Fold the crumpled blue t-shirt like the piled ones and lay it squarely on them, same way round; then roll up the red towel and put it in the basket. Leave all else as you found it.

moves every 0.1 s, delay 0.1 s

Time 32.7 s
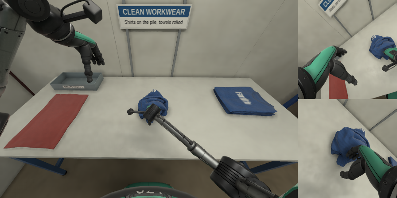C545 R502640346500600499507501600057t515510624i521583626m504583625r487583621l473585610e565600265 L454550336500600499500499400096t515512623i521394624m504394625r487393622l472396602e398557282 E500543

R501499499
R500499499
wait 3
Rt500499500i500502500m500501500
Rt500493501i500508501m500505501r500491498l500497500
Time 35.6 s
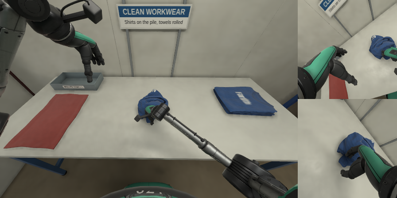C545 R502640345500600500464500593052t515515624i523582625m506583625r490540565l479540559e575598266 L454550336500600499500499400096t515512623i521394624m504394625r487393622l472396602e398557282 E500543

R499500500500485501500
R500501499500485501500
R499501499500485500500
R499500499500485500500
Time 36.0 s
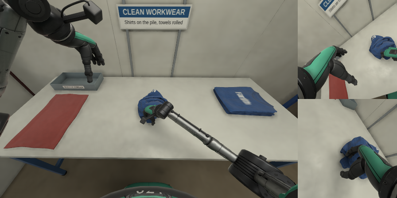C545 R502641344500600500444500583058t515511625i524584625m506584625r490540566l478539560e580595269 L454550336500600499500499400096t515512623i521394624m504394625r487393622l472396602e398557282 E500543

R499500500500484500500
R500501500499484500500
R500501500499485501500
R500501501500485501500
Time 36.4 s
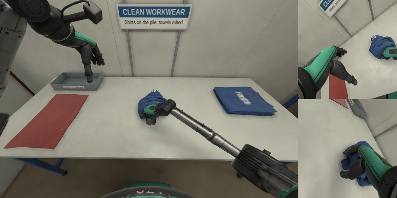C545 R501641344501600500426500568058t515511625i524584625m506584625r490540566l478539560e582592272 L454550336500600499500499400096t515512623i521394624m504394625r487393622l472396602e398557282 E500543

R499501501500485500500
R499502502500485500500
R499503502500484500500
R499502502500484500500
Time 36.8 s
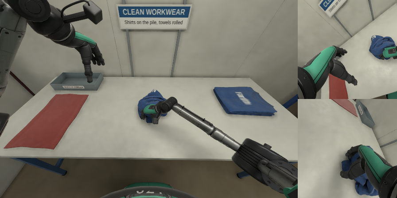C545 R501642345500600500413500550058t515511625i524584625m506584625r490540566l478539560e582589275 L454550336500600499500499400096t515512623i521394624m504394625r487393622l472396602e398557282 E500543

R499502502500485500500
R500502502500485500500
R500503502500485500500
R499502502500487500500
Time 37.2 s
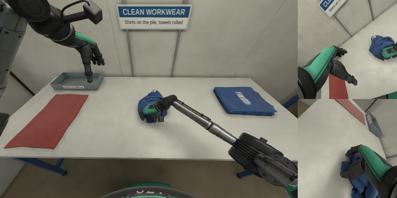C545 R501643346500600501404500528058t515511625i524584625m506584625r490540566l478539560e580587279 L454550336500600499500499400096t515512623i521394624m504394625r487393622l472396602e398557282 E500543

R499502501499490500500
R500501501499492500500
R500501501500495500500
R500500500
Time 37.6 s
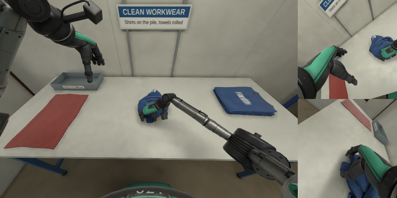C545 R501644346500600500401500512058t515511625i524584625m506584625r490540566l478539560e577585282 L454550336500600499500499400096t515512623i521394624m504394625r487393622l472396602e398557282 E500543

hold
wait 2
R501501500
R502503501
R503504502
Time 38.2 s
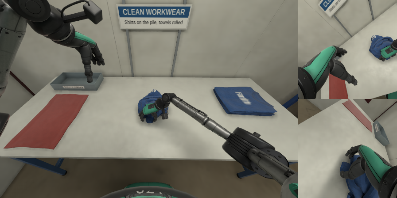C545 R501645346500600500401500510058t515511625i524584625m506584625r490540566l478539560e576585282 L454550336500600499500499400096t515512623i521394624m504394625r487393622l472396602e398557282 E500543

R503504502
R503504502
R502504502
R501505501500499501500
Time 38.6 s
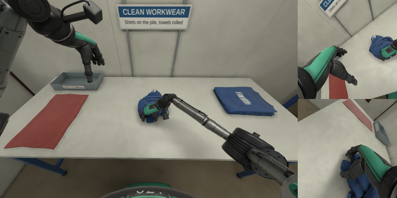C545 R502646347500600500401500510058t515511625i524584625m506584625r490540566l478539560e576585282 L454550336500600499500499400096t515512623i521394624m504394625r487393622l472396602e398557282 E500543

R501505501
R501506500
R500505500
R500505500
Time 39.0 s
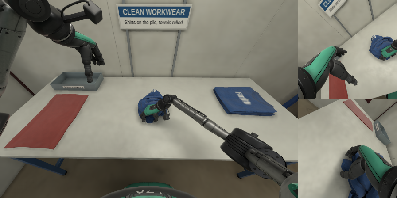C545 R502649348499600500400499510058t515511625i524584625m506584625r490540566l478539560e575586282 L454550336500600499500499400096t515512623i521394624m504394625r487393622l472396602e398557282 E500543

R500506500
R500506500
R501500499
hold
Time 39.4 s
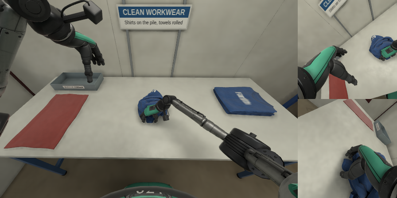C545 R502650348499600500400499510059t515510625i524584625m506584625r490540566l478539560e574586283 L454550337500600499500499400096t515512623i521394624m504394625r487393622l472396602e398557282 E500543

hold
hold
R500500500
hold
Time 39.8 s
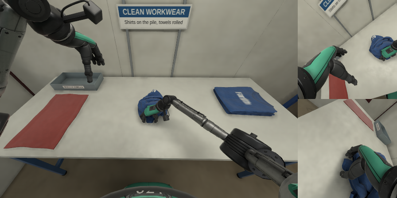C545 R502650348500600500400499510058t516510625i523584625m506584625r490540566l478539560e575586282 L454550336500600499500499400096t515512623i521394624m504394625r487393622l472396602e398557281 E500543

Rt499505500i500495500m500495500
hold
Ri500495500m500495500
Rt500504500i500495500m500495500
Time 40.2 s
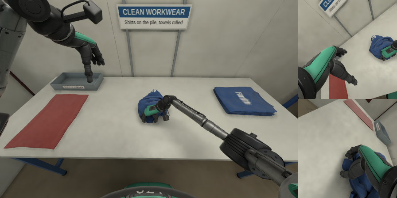C545 R502650348500600500400499510052t515512625i523580625m506580625r490540566l478539560e575586282 L454550336500600499500499400096t515512623i521394624m504394625r487393622l472396602e398557282 E500543

Rt500504500i500495500m500495500
R500500500t500504500i500495500m500495500
Rt500505500i500495500m500495500
Rt500505500i500495500m500495500
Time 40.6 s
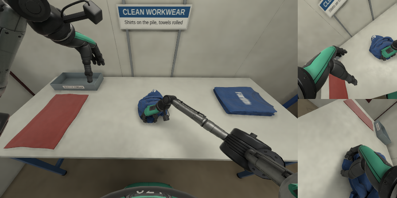C545 R502650348500600500400500510043t515516625i523574625m506574625r490540566l478539560e575586282 L454550336500600499500499400096t515512623i521394624m504394625r487393622l472396602e398557282 E500543

Rt500505500i500495500m500496500
Rt500506500i500495500m500496500
Rt500506500i500495500m500496500
R500501500t500506499i500495500m500495500
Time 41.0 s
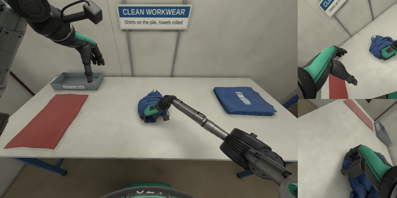C545 R502650348499600500400499510033t515520625i523568626m506568625r490540566l478539560e575586282 L454550336500600499500499400096t515512623i521394624m504394625r487393622l472396602e398557282 E500543

R500502500t500507499i500495500m500495500
Ri500494500m500495500
Rt500505500i500494500m500495500
Rt500504500i500494500m500495500
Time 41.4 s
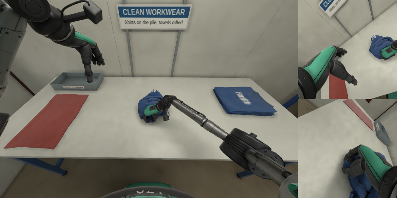C545 R502650348499600500400499510020t515527624i524562626m506562625r490540566l478539560e574586282 L454550336500600499500499400096t515512623i521394624m504394625r487393622l472396602e398557282 E500543

Rt500504500i500494499m500495500
R501503499t500505500i500493499m500495500
Rt500505500i500494500m500495500
R500502499t500505500i500495500m500495500
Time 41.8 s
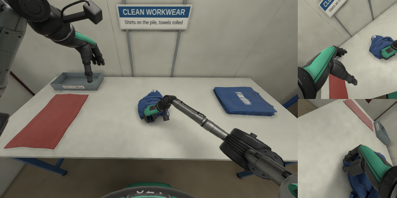C545 R502650348499600500400499510009t515531624i524554625m506556625r490540566l478539560e575586282 L454550336500600499500499400096t515512623i521394624m504394625r487393622l472396602e398557282 E500543

Rt500506500i500495499m500495500
Rt500507500i500495499m500494500
Rt500508499m500494499
R500502500t500510499m500495499
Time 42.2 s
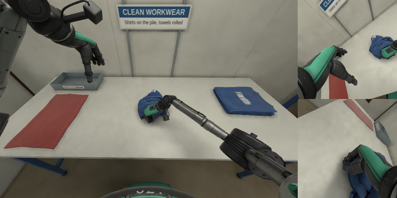C545 R502650348500600500400499510002t515533626i525549625m506551626r490540566l478539560e575586282 L454550337500600499500499400096t515512623i521394624m504394625r487393622l472396602e398557282 E500543

Rt501514496i498495498m500494497
Rt503531488i495488495m498486492r500500498l501501498
Rt506545476i492481490m497479486r500500497
Rt507549472i492479488m496477484l501500497
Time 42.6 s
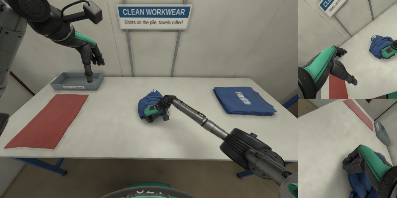C545 R502650348500600500400499510000t515535626i523547625m508549626r490540565l479539559e575586282 L454550336500600499500499400096t515512623i521394624m504394625r487393622l472396602e398557282 E500543

Rt507548472r500500497l500500497
Rr500500497
Ri492480489r500500497l500500498
Rr500500497l501501498
Rt508548472l501501498
